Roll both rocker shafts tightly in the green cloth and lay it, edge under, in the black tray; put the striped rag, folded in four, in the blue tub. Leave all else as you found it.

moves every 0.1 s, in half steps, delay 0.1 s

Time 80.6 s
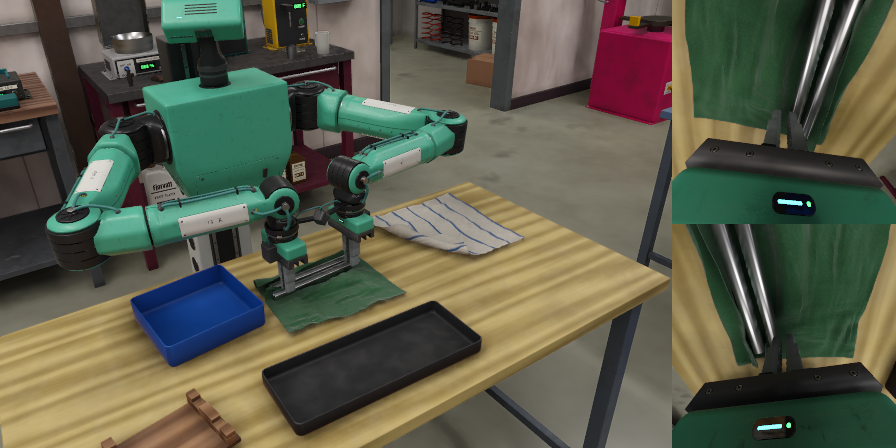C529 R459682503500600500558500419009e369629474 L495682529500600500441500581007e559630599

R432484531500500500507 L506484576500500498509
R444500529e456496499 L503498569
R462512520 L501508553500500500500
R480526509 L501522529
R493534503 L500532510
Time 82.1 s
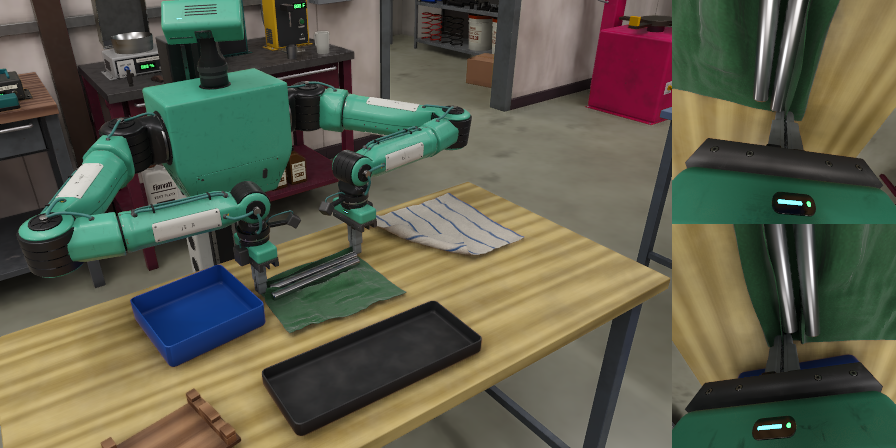C529 R445688509500600500558501419002e359633474 L497687545500600500441500581002e563633612

hold
R500484498 L500484500
R503468496 L500470498
R503460496 L500466498
R503464496 L500470498
R500478498 L500480498
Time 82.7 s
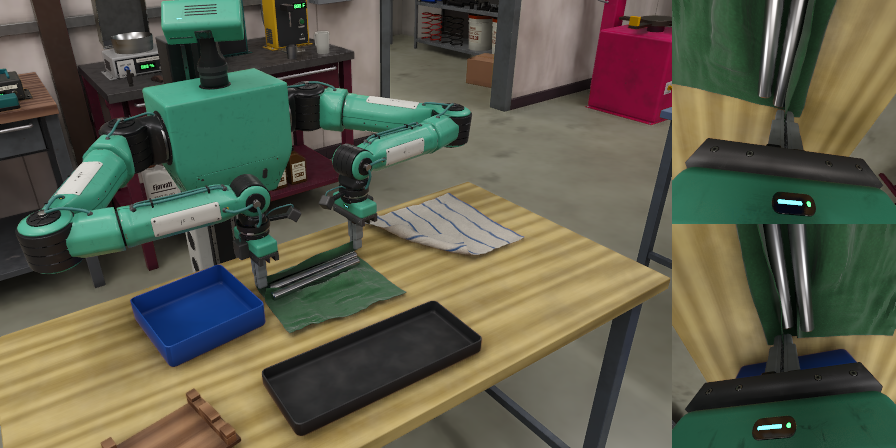C529 R446682508500600500558500419002e359629474 L498682545500600500441500581002e563630611

hold
L498498502
hold
hold
R500498502
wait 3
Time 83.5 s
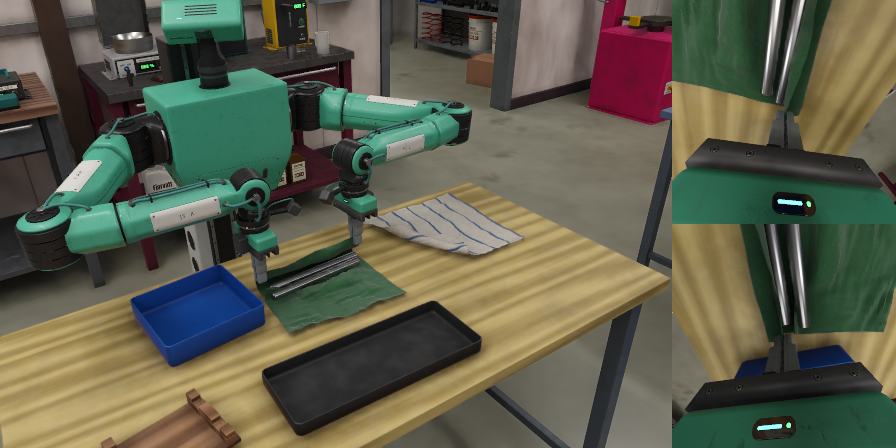C529 R446680508500600500558501419002e359629474 L498680544500600500441500581002e563630611

R507496483 L509496485
R516494464 L520494467
R522496453 L525496458
R524500453 L527500458
R523506459 L526504464e496494487
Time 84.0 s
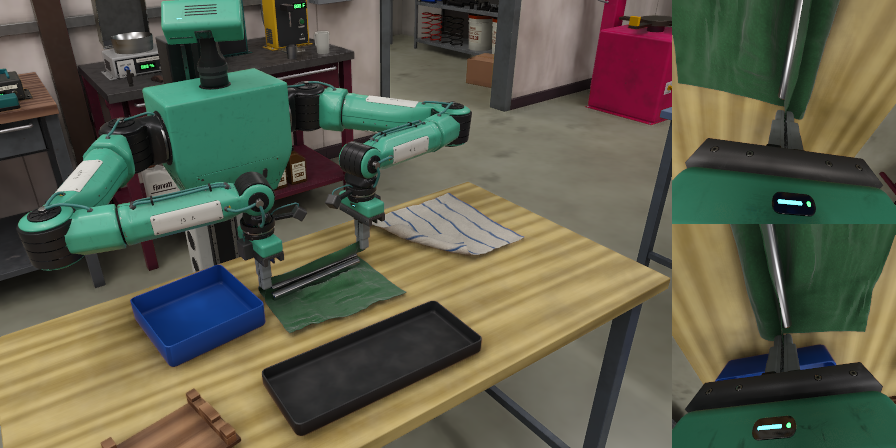C529 R451680499499600501558501419002e361629474 L503680536500600501441499581002e562630608

R522512467e514500500 L521510469e496498487
R519516473 L516516476
R513518480 L513520484
R503522494 L503520496
R495520507 L495518507
